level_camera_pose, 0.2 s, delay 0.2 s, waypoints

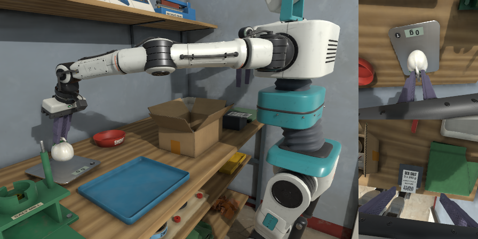R 348 158 1223, 0 100 0, 57 0 82, 128. L -438 275 744, -38 90 20, -45 1 -90, 16. Base. Camera 400, -1 28 96, 100 3 0
R587539556500600500557500582128 L390569436462590520455501410016 B500500500

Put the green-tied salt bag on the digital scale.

R587539556500600500556500583128 L389574437461590520453500412000
